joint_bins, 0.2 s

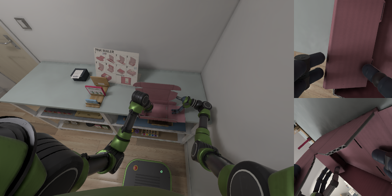R joints 16 18 66 96 -88 115, 577 -131 856, -5 88 -47, -57 -41 -71, 105, tips 0 -67 145, 12 47 148, -12 63 147. L joints -20 5 114 16 -102 113, 492 97 868, 18 34 -92, 6 -94 -33, 51, tips 0 35 145, 12 -33 147, -12 -33 146. Torso joints 590. Base. Head 7 54. Camera 104 8 1586, 58 7 -81, 12 -99 0

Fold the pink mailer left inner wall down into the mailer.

128 128 128 128 128 128 225 128 128 128 128 128 128 128 128 128 143 117 132 154 142 115 108 128 128 128 128 128 128 128 128 128 128 128 128 128 128 128
